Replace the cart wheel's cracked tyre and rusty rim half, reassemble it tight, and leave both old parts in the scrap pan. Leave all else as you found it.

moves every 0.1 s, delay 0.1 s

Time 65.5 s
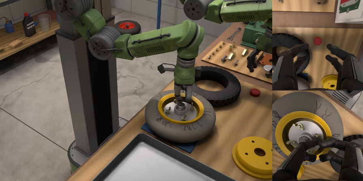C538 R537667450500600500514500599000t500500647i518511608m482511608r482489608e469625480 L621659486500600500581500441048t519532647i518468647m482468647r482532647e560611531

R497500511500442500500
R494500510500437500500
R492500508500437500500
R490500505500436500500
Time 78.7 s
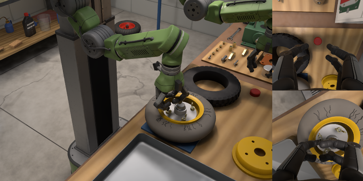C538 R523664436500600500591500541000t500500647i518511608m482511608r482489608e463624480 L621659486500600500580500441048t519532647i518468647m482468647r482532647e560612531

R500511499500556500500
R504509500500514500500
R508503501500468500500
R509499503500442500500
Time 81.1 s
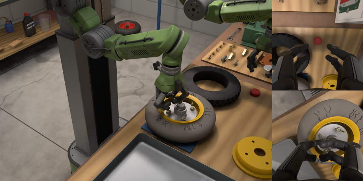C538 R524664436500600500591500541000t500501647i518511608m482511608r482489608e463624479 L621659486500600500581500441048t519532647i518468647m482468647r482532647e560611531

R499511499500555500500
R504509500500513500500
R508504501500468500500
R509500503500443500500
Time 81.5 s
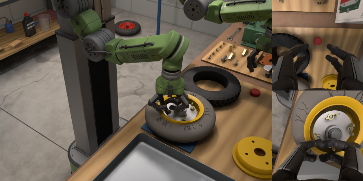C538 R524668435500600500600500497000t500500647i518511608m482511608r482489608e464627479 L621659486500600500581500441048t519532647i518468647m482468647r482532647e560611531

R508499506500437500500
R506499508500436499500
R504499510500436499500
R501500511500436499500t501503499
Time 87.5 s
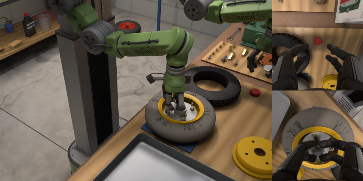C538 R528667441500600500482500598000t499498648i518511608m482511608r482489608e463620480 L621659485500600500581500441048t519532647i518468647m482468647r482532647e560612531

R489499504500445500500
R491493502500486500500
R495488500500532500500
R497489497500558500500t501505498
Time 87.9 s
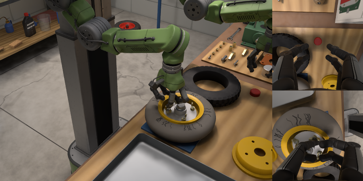C538 R525665442500600500440500580000t500500647i518511608m482511608r482489608e460617482 L621659486500600500581500441048t519532647i518468647m482468647r482532647e560612531

R498494494500564500500
R498498492500564500500t499498501
R498499492501564501500
R498499492501563501500t499497501e506504495
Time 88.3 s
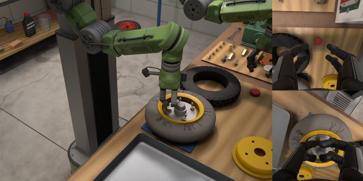C538 R524663439500600500525500597000t501502646i518511608m482511608r482489608e461620481 L621659485500600500580500441048t519532647i518468647m482468647r482532647e560611531

R499499493500564500500
R498500493500564500500
R497502494500563500500
R498508496500563500500e503507497
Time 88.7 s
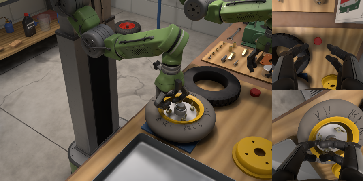C538 R523663436500600500591500541000t500500646i518511608m482511608r482489608e463623480 L621659486500600500580500441048t519532647i518468647m482468647r482532647e560611531

R500512499500555500500e501508499 Le501498499
R504509500500514500500
R507503501500468500500
R509500503500442500500
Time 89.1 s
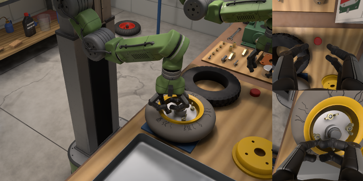C538 R525667435500600500600500497000t500500646i518511608m482511608r482489608e464626479 L621659486500600500581500441048t519532647i518468647m482468647r482532647e560611531

R508499505500437500500
R506499508500436499500
R503499510500436499500
R501499512500436499500t501503499
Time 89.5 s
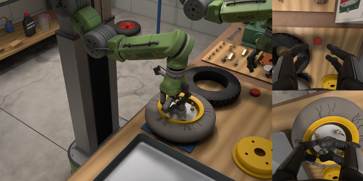C538 R528667437500600500566500575000t500498647i518511608m482511608r482489608e465623479 L621659485500600500580500441048t519532647i518468647m482468647r482532647e560611531

R498500512500436500500t501504499
R495500511500436500500
R492500509500436500500t501505499
R490500507500436500500
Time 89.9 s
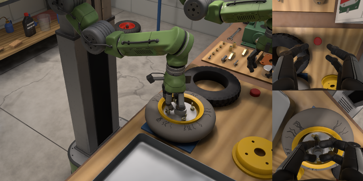C538 R527667441500600500482500598000t499498647i518511608m482511608r482489608e463620480 L621659486500600500581500441048t519532647i518468647m482468647r482532647e560611531

R489499504500445500500
R492493502500486500500t502504498
R495488500500532500500t502505498
R497489497500558500500
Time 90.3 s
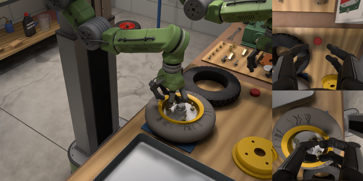C538 R525665442500600500440500580000t500500647i518511608m482511608r482489608e460617482 L621659486500600500581500441048t519532647i518468647m482468647r482532647e560611531

R497494494500564500500
R498498492500564500500t500498501
R499499492501560500500t499497501
R499499496501539500500t499497501
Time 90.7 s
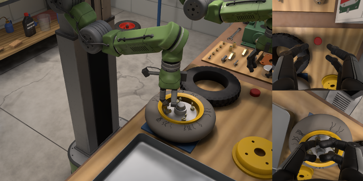C538 R524663439500600500525500597000t501503646i518511608m482511608r482489608e461620481 L621659485500600500580500441048t519532647i518468647m482468647r482532647e560611531

R499499499
hold
R499499501499500500500
hold
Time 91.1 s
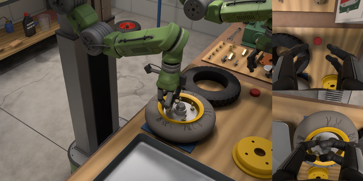C538 R524663438500600500546500589000t500501647i518511608m482511608r482489608e462621481 L621659486500600500580500441048t519532647i518468647m482468647r482532647e560611531

R499500500500500500500
hold
hold
R499499498500525500500
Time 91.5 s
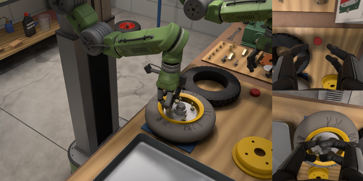C538 R524663438500600500547500588000t500500647i518511608m482511608r482489608e462621480 L621659485500600500581500441048t519532647i518468647m482468647r482532647e560611531

R498499495500550500500
R498500493500562500500e505505495
R498502493500563501500e504502496
R499507496500564501500e503506497 Le500499499
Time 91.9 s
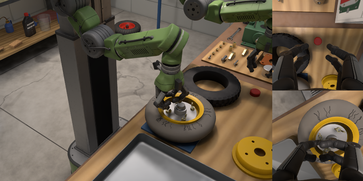C538 R524663436500600500591500542000t500500647i518511608m482511608r482489608e463623480 L621659486500600500581500441048t519532647i518468647m482468647r482532647e560611531

R499512499500556500500e502510498
R503509500500516499500e503506498
R507504501500474499500
R509499502500449500500
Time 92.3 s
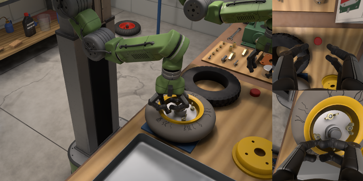C538 R524667435500600500600500495000t500500647i518511608m482511608r482489608e464626479 L621659485500600500580500441048t519532647i518468647m482468647r482532647e560612531

R507499504500444500500
R506499507500444499500
R504500508500444499500
R502499509500444500500t501503499
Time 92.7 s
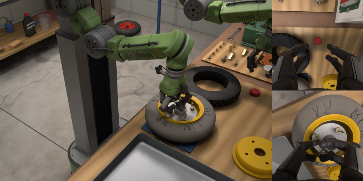C538 R527667436500600500575500566000t500498647i518511608m482511608r482489608e465623478 L621659485500600500580500441048t519532647i518468647m482468647r482532647e560612531

R500499510500444500500t501504499
R498500511500444500500
R496500510500447499500t501505498
R496500507500466500500
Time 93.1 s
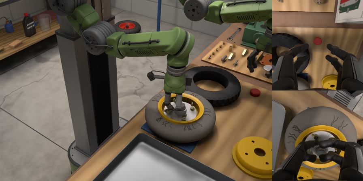C538 R528667440500600500505500600000t499498647i518511608m482511608r482489608e464620480 L621659485500600500581500441048t519532647i518468647m482468647r482532647e560612531

R497500503500486500500t502505498
Rt501500500
R499499500t500498501
hold
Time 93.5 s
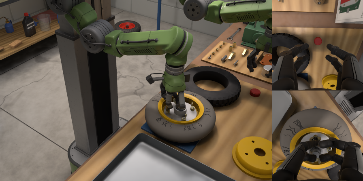C538 R527667441500600500484500599000t501502646i518511608m482511608r482489608e463619481 L621659486500600500581500441048t519532647i518468647m482468647r482532647e560612531

R499499500500502500500
R500500500500508500500
R500497499500513500500
R501486498500511500500
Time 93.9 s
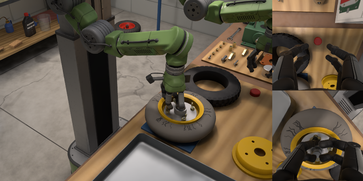C538 R527667441500600500491500600000t501501647i518511608m482511608r482489608e463619481 L621659486500600500581500441048t519532647i518468647m482468647r482532647e560612531

R504475496
R516479486
R528489477500499500500
R532499474
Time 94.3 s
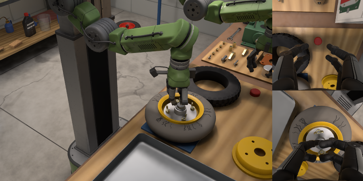C538 R532660437500600500498500600000t501501647i518511608m482511608r482489608e467616478 L621659486500600500581500441048t519532647i518468647m482468647r482532647e560612531

R527504477
R515513486
R504518496
R498518501
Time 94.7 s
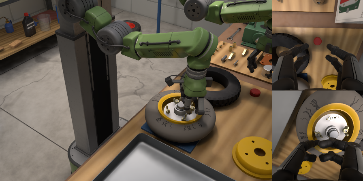C538 R541663429499600501498499600000t501501647i518511608m482511608r482489608e478615470 L621659485500600500580500441048t519532647i518468647m482468647r482532647e560612531

R498512502499496499500
R498506505500477499500
R497502509500456499500
R496500509500444499500
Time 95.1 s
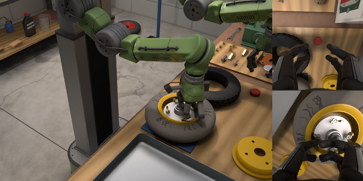C538 R541667430500600500468500595000t500499647i518511608m482511608r482489608e476617472 L621659486500600500580500441048t519532647i518468647m482468647r482532647e560612531

R493500508500441500500
R490500506500441500500
R489501504500441500500
R489501501500442500500t500504499e493491503
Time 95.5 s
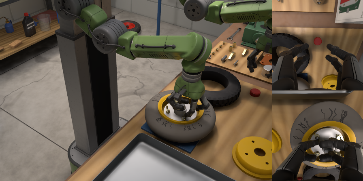C538 R539667432500600500413500549000t500497648i518511608m482511608r482489608e474615473 L621659486500600500581500441048t519532647i518468647m482468647r482532647e560612531

R489501499500442500500t500505498e494489502 Le501495500
R490500496500442500500t501506498
R491501494500442500500t501507497
R493500492500442500500
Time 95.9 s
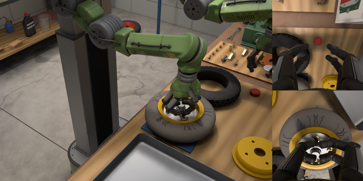C538 R536667432500600500405500470000t499497648i518511608m482511608r482489608e471612475 L621659486500600500581500441048t519532647i518468647m482468647r482532647e560611531

R495499491500449500500t501507497
R497493493499486500500
R499488496499527500500t501507498
R502489498499551500500
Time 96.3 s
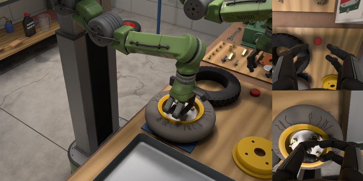C538 R534666429500600500426500432000t500501646i518511608m482511608r482489608e471609474 L621659486500600500581500441048t519532647i518468647m482468647r482532647e560611531

R504494499500557500500t501501500
R506498500500557500500t500496501
R506499500500556500500
R506499500500556500500t499496501
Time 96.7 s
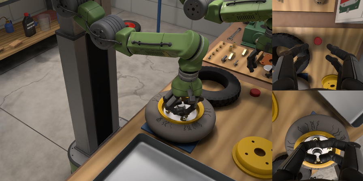C538 R536664429500600500400500504000t501503646i518511608m482511608r482489608e473611473 L621659485500600500580500441048t519532647i518468647m482468647r482532647e560611531

R505499499500556500500
R505499500500556500500
R505500500500556500500
R506500500500556500500
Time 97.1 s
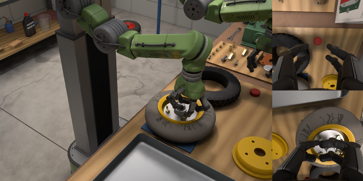C538 R539664428500600500433500574000t500500646i518511608m482511608r482489608e475614472 L621659486500600500581500441048t519532647i518468647m482468647r482532647e560611531

R505502499500556500500
R503506499500556500500
R501510501500548500500
R499508505500510500500
